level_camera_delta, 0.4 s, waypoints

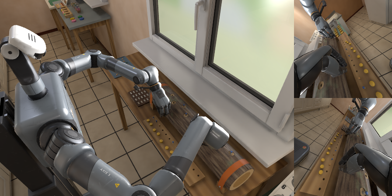R 129 794 530, -1 100 -1, -33 1 94, 0, tips 17 39 124, 24 52 125, 6 54 125, -13 40 64. L -1 803 756, 2 100 0, -53 1 85, 0, tips 17 -40 123, 24 -55 125, 6 -56 124, -13 -41 63. Base. Camera 1802, -6 67 74, 100 10 0

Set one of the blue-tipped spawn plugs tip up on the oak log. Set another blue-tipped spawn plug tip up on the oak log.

R545463525498532501500t500503499i500498499m500498499r500500500 L528458531500478498500t501497499i500502499m500500499r500500500 B500500500
